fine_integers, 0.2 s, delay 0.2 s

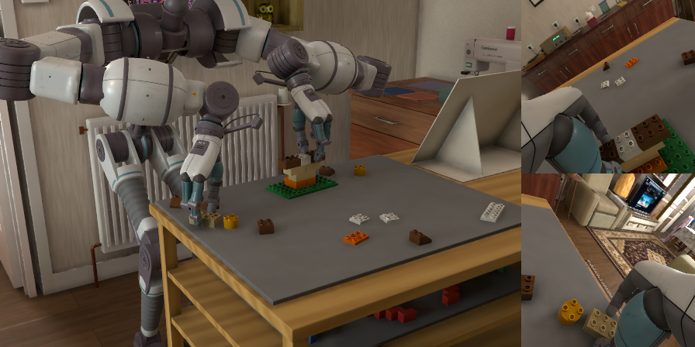R 689 -251 33, 0 0 -100, 46 -89 0, 21, tips 22 29 153, 23 88 154, 9 55 92. L 648 94 94, 0 0 -100, -100 -4 0, 14, tips 22 -34 153, 23 -80 155, 9 -55 79. Base. Camera 1788 -887 546, -77 55 -32, 59 81 -2
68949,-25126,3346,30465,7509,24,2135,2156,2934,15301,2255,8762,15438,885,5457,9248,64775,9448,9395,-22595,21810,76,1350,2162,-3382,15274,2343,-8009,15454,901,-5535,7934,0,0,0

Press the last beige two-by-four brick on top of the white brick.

68948,-25126,3246,30465,7511,18,0,2253,4410,15024,2411,7412,15168,885,5457,9049,64783,9440,9621,-22586,21813,72,1577,2154,-3206,15292,2319,-8159,15366,902,-5538,7925,2,3,0
